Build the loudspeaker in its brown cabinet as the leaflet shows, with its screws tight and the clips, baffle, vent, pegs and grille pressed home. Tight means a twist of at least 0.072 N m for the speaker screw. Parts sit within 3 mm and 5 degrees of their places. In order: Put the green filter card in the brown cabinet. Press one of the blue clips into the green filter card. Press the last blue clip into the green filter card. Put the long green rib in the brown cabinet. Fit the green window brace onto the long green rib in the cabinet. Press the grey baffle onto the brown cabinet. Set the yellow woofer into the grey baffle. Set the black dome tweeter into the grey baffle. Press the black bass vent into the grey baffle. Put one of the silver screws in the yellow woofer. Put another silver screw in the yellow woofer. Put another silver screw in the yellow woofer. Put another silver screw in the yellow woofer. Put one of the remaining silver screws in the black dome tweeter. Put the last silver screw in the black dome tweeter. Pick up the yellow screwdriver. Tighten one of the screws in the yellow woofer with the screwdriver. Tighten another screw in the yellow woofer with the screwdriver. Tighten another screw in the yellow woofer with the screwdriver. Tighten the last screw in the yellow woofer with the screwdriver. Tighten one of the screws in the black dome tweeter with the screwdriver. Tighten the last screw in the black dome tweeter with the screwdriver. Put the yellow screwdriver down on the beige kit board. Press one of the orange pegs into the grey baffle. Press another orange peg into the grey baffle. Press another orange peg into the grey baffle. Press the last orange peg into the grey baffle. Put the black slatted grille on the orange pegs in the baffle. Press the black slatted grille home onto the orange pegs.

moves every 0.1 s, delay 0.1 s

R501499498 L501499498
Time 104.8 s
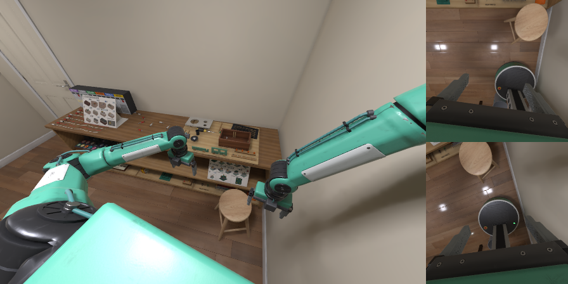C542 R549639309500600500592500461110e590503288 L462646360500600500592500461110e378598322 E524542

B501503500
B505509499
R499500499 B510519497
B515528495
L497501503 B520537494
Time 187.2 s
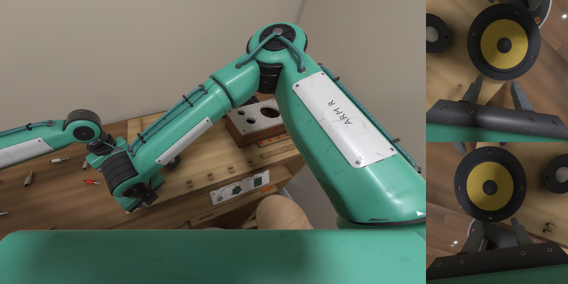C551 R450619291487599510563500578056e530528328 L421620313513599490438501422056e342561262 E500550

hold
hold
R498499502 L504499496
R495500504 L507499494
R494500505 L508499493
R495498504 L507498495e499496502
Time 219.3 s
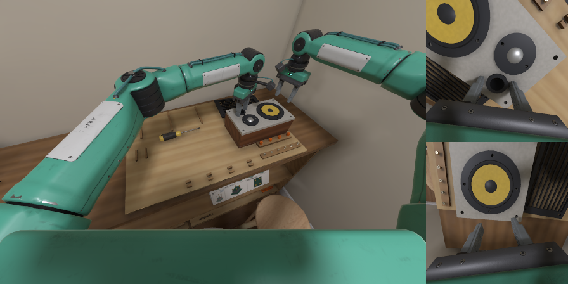C551 R580595397500600500440501580056e624539315 L530605385501600500439501420052e452552335 E500550

R491501481500502500500 L496484498e501491500
R485502467501504500500 L483481498e486487501
R481504456500506500500 L468483497
R477505451500507500500e516501485 L455487497
R476505450500507500500e514499486 L449490497
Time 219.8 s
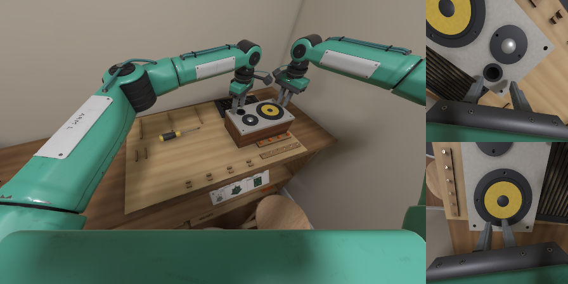C551 R575597385500600500445500583020e630539310 L524599384501600500439501420052e444547335 E500550

R477506449500507500500e512499487 L448492497
R477507448499507500500e510500489 L452493496500500500500
R477506449499507501500e508501491 L462494497
R478507450499507501500e506502493 L474496498
R481515455499507500500e505506496 L487498499
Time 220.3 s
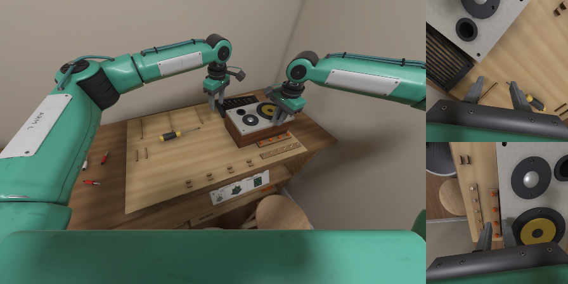C551 R564601359500600501456500590020e637539302 L500595383501600500439501420052e421546334 E500550

R483524462499505500500e501508501 L496499499
R487535471499504500500e499512504
R490541479500503500500
R493536487
R496525493
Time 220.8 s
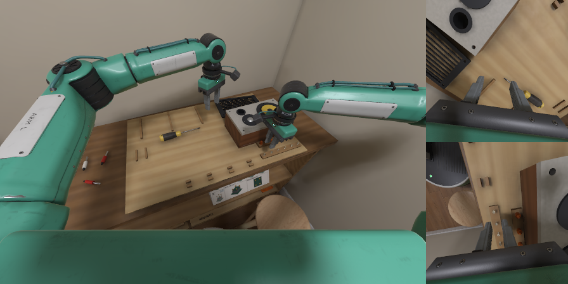C551 R557615341500600500464500593020e638543302 L497595383501600500439501420052e418546334 E500550

R498512497
R499503498
hold
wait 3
L498499499
R499499500
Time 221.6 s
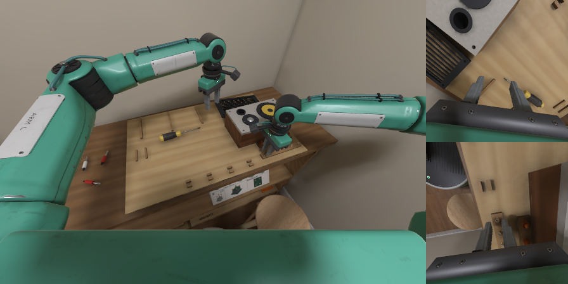C551 R556622339500600500464500593020e638547303 L497595383501600500439501420052e418546334 E500550

hold
hold
hold
R499504499
R499509499
R499512499 L499500499
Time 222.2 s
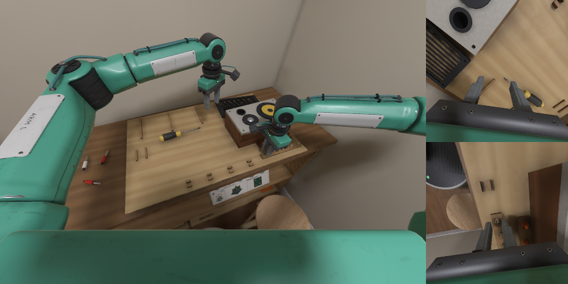C551 R556623340500600500464500593020e638547303 L497595383501600500439501420052e418546334 E500550

R499510499500501500500
R499506499
hold
hold
hold
R499499499500500500480
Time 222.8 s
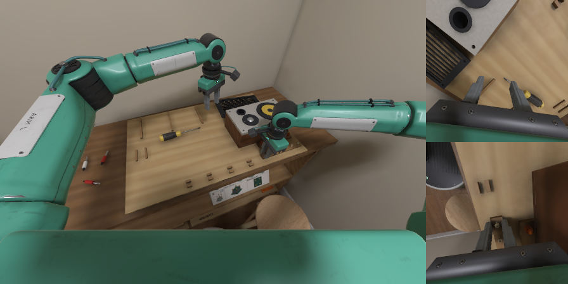C551 R556627339500600500465500594020e638549304 L497595383501600500439501420052e418546334 E500550

hold
hold
hold
R499498499
hold
R499493499
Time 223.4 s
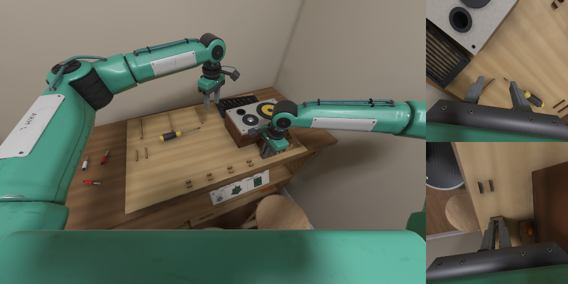C551 R556627339500600500465500594008e638549304 L497595383501600500439501420052e418546334 E500550

R499485499
R500473504e498487500
R501461513e498482500
R501453521e495479502
R502451526500499500500e494480503
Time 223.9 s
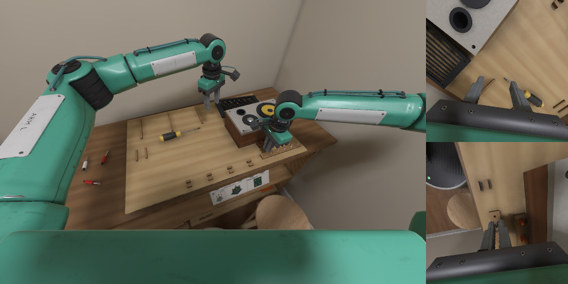C551 R556617342500600500465500594008e638545303 L497595383501600500439501420052e418546334 E500550

R503458533
R504469542
R504482549
R504491553500499500500e478497521 L499499499
R504497554e475499523
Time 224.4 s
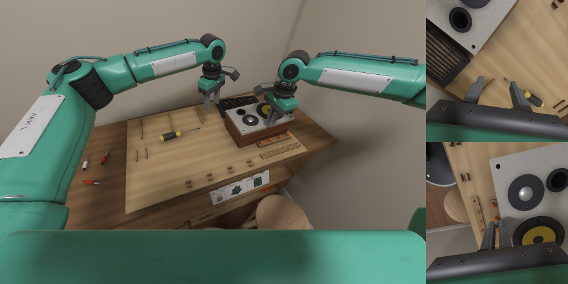C551 R558599362500600499464501593008e632538307 L497595383501600500439501420052e418546334 E500550

R504498555e473502524
R505498555502499499500e471505525
R505498554e468503525
R504501545
R502505529501500500500
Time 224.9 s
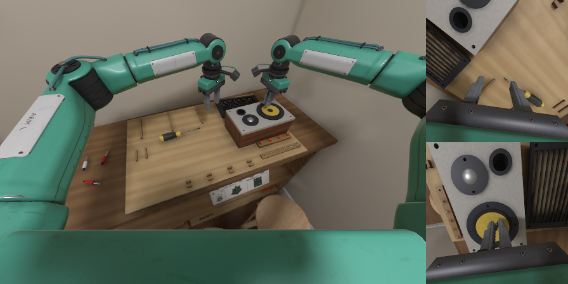C551 R560597390500600499462501593008e619538318 L497595382501600500439501420052e418546333 E500550

R501506514
R501503504
hold
hold
hold
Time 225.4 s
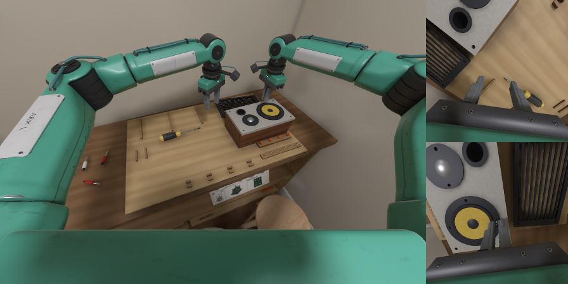C551 R561599399500600500462500593008e614540322 L497595382501600500439501420052e418546333 E500550

hold
R499502499
R499505499
R499507498
R499506498
R499504499
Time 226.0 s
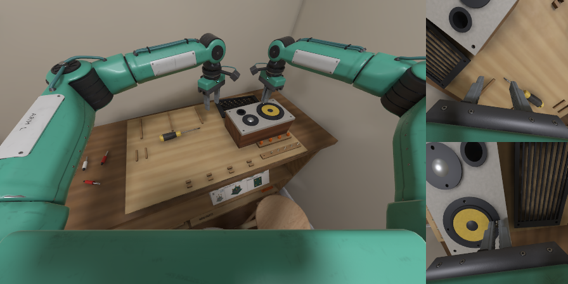C551 R561601399500600500462500593008e614541322 L497595382501600500439501420052e418546333 E500550

hold
hold
hold
R500501499
R500504499
R499504499
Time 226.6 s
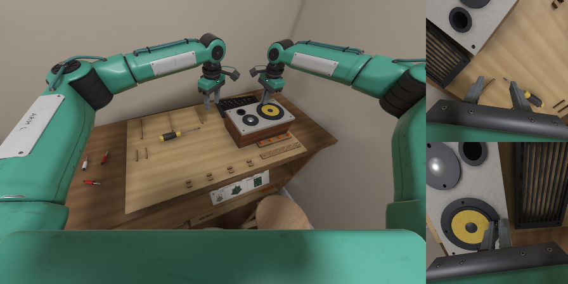C551 R561603399500600500462500593008e614542322 L497595382501600500439501420052e418546333 E500550

hold
hold
R499501499501499500510
R500501499501499500507
R500502499500500500500
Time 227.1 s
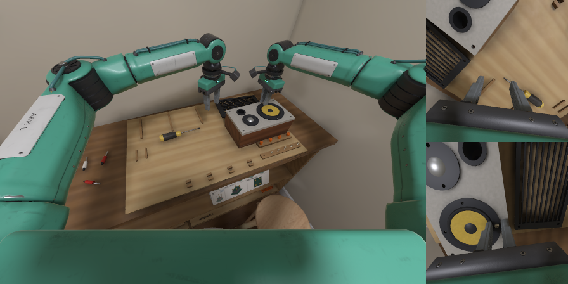C551 R561604399500600500462500592018e614542322 L497595382501600500439501420052e418546334 E500550

hold
R500498499
R500491498
R500487488500500500505
R500489470e517491487
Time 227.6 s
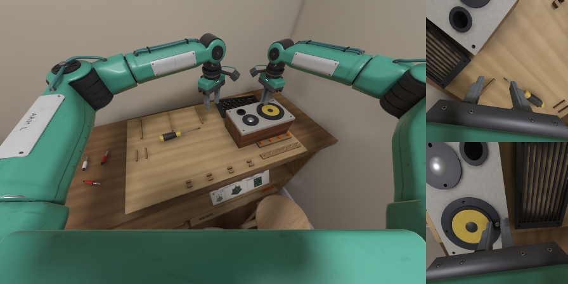C551 R561602398500600500462500592015e614542322 L497595382501600500439500420052e418546333 E500550

R501496456
R502500449500501500500
R502503447
R502503447e526500477
R502505448499501500500e523500478
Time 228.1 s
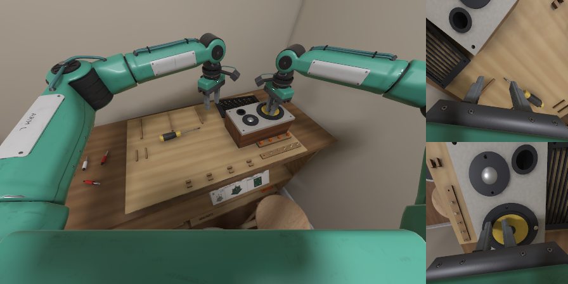C551 R562601375500600500463500593020e627539312 L496595382501600500439501420052e418546333 E500550

R502509450e521503479
R501515454e518508482
R501521459500501500500e514509485
R501528464
R500533469
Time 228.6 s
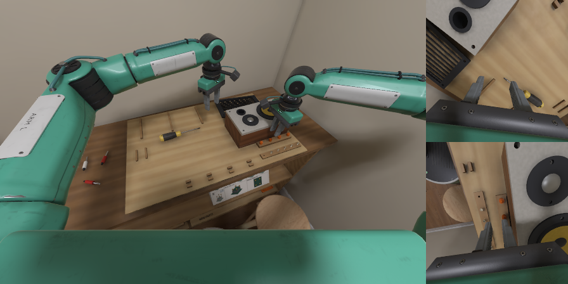C551 R564609352500600501464499593020e639541301 L496595383501600500439501420052e418546334 E500550

R500532475
R500526483
R499515491
R499506496
hold
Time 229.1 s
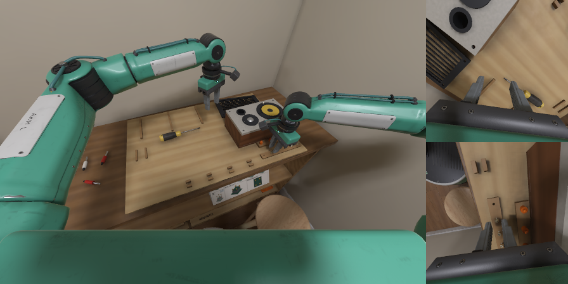C551 R564622343500600500464500593020e642547297 L496595383501600500439501420052e418546334 E500550

hold
hold
R499503499
R499508499499501499500
R500511499
R500510499
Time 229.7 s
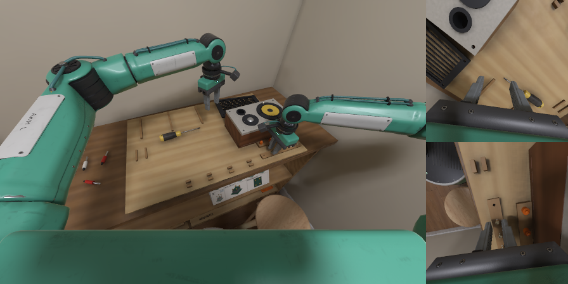C551 R564625343501600499465501594020e642548298 L496595383501600500439501420052e418546334 E500550

R499506499
hold
hold
hold
R499499499500500500480
hold
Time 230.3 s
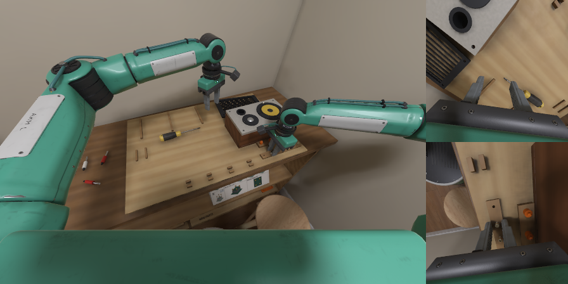C551 R564627343501600499465501594019e642550298 L496595383501600500439501420052e418546334 E500550

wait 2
R499498499
hold
R499493499
R500484499
R502473506e501487498
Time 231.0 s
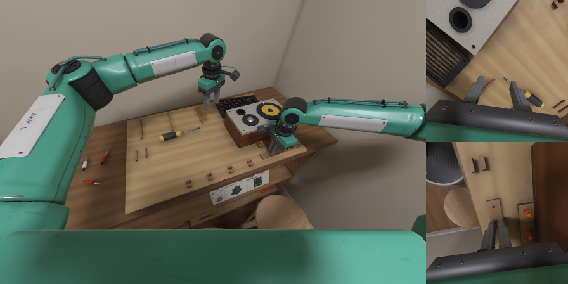C551 R564626343501600499465501594008e642549298 L496595383501600500439501420052e418546334 E500550

R505462516e497482501
R507455525500499500500
R508453530
R510458535
R512467541
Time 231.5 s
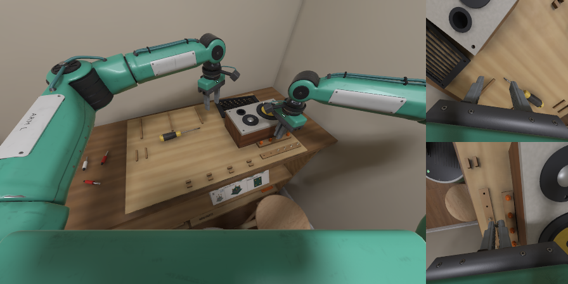C551 R567607352500600499464501593008e641542298 L496595383501600500439501420052e418546334 E500550

R514480547e485491516
R515490551501499500500
R516495553
R517498553501499499500
R514500544e478502522
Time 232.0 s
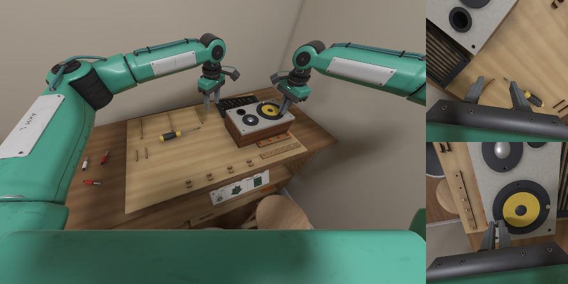C551 R575598377500600499463501593008e634539306 L496595383501600500439501420052e418546334 E500550

R508505529e484502515
R504505514
R501502504
hold
hold
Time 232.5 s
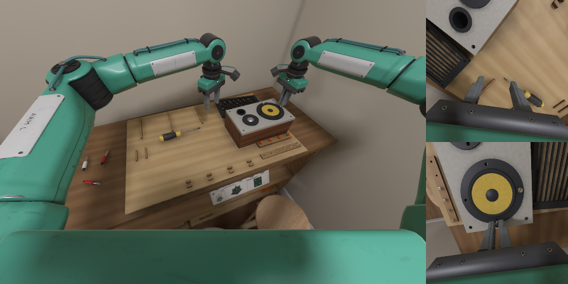C551 R579599391501600499463501593008e627539312 L497595382501600500439501420052e418546333 E500550

hold
hold
R499503499
R499506498499499500500
R499507498
R499506499500500500500
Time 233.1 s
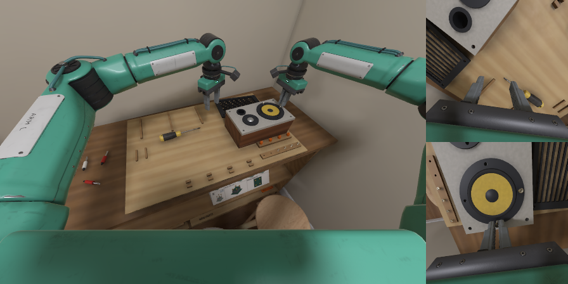C551 R579601391501600499462501593008e627540312 L496595382501600500439501420052e418546333 E500550

R499503499
hold
hold
hold
R499499499
R499501499
